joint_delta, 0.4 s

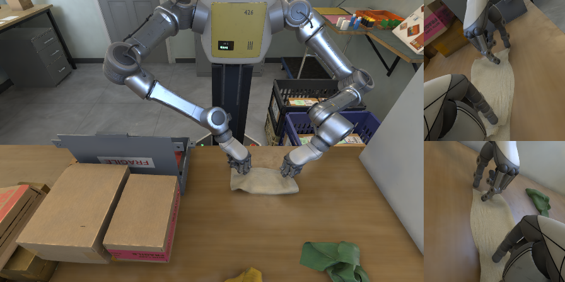R joints 75 40 -109 109 22 -33 72, 554 8 17, 0 0 -100, 59 81 0, 25, tips 14 23 134, 16 82 136, 7 47 80, -11 43 71. L joints 27 49 -38 110 69 -62 -24, 571 207 17, 0 0 -100, -36 93 0, 17, tips 15 -28 134, 16 -76 136, 7 -47 80, -11 -44 71. Torso joints 697. Base. Camera 1099 -71 682, -72 -3 -69, -3 100 -1

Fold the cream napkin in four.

R512504498511512496499498t500500500i500497500m500500500r500500500 L504504502509502492509500t500500500i500500501m500500500r500500500 B500500500
